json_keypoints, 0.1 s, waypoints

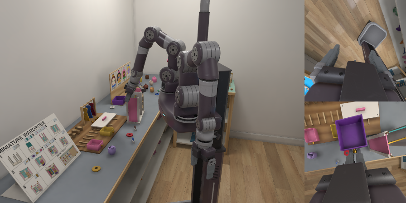R 315 -372 250, 31 -25 -92, -40 -91 11, 11. L 44 375 201, 0 -1 -100, 33 -94 1, 94. Base. Camera 388 1180 867, -15 -91 -38, -99 16 -1
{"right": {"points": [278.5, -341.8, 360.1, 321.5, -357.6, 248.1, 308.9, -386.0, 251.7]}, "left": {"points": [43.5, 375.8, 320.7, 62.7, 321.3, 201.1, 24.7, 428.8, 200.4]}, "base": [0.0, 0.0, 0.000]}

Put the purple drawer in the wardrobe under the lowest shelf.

{"right": {"points": [260.9, -357.4, 376.9, 298.1, -378.4, 264.3, 290.1, -396.6, 266.9]}, "left": {"points": [44.1, 376.1, 320.9, 63.2, 321.6, 201.3, 25.2, 429.1, 200.5]}, "base": [-0.3, -0.1, -0.001]}
